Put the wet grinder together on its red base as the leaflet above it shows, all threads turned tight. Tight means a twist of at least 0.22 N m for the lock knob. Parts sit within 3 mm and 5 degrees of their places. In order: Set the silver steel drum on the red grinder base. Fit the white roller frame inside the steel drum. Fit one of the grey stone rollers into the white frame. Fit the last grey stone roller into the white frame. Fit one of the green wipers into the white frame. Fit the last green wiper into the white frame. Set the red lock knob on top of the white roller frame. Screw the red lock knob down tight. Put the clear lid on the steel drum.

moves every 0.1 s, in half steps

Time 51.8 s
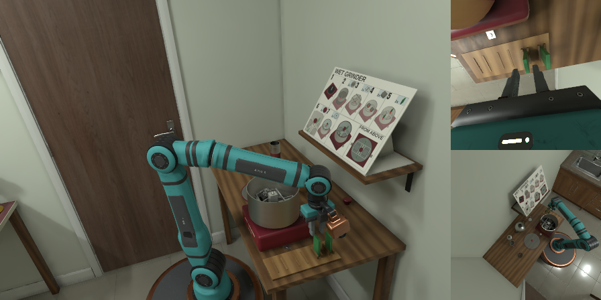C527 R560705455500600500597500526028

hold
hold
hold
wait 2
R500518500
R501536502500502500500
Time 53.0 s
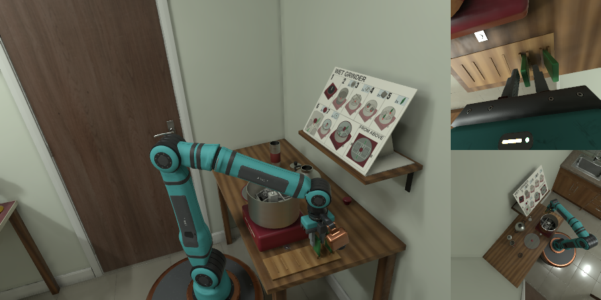C527 R560718455500600500597500525028

R498508501
hold
hold
R498498501500500500472
hold
hold
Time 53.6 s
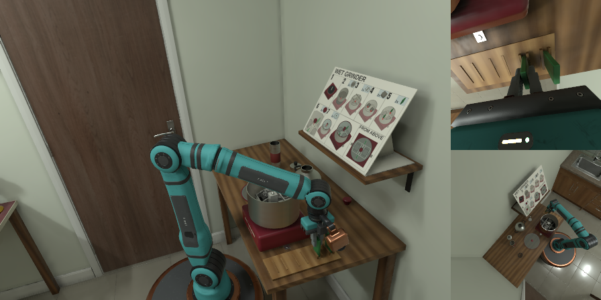C527 R560718455500600500597500525009

hold
hold
hold
R497472500
R498444501500498500500
R493406508499486498500
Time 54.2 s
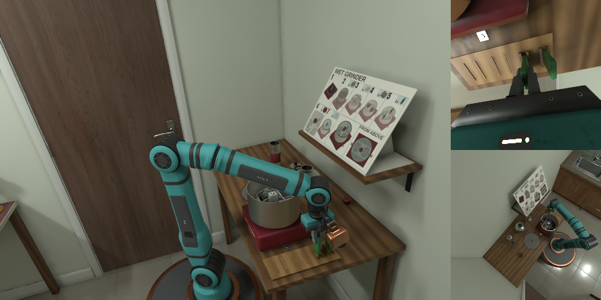C527 R560713455500600500597500525009

R488384517499470498500
R482366529499452498500
R478360537499440498500
R475358545496430498500
R473360549496424498500
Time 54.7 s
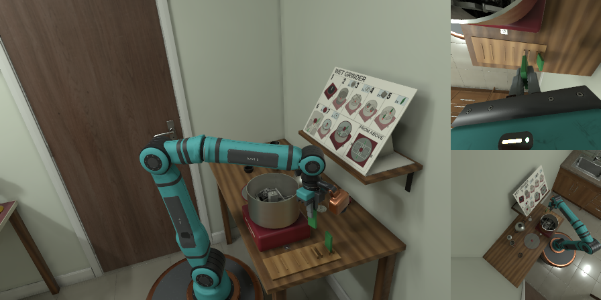C527 R557685462502600498580500560009

R469362555496422498500
R467370559497420500500
R464390571498418501500
R459414583500418503500
R451446602501418504500
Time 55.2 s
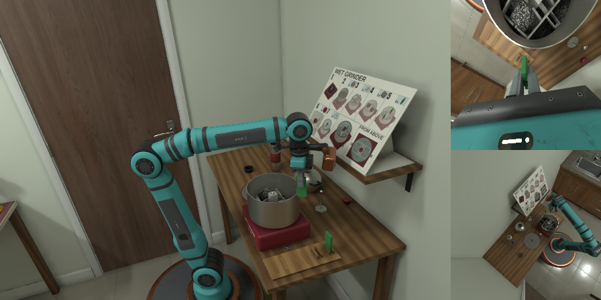C527 R549661477503600497531502595009

R443474616502418506500
R440494618504424505500
R444506610504432505500
R456510586504448505500
R469510560502464503500
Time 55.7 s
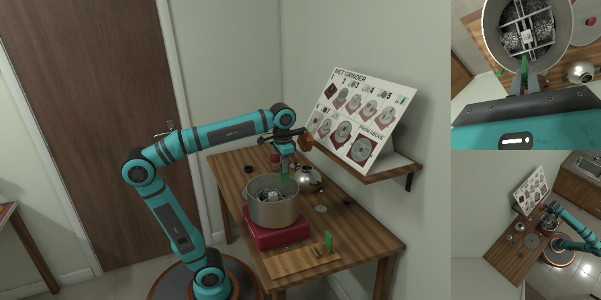C527 R538660499500600499481501598009

R483506534504482502500
R491502515
hold
R497500500500500500500
hold
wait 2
